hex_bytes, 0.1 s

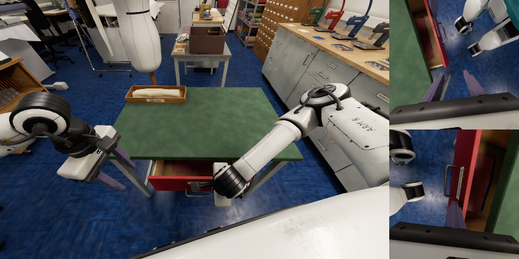R 85 573 185, 0 96 28, 2 -28 96, 0. L -219 404 162, 12 99 0, -14 2 -99, 60. Base. Head -14 49. Camera 1289, 0 75 66, 100 0 0

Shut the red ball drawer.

80085E8227AF80C7F4FFF80080080080080080087D800800800800800
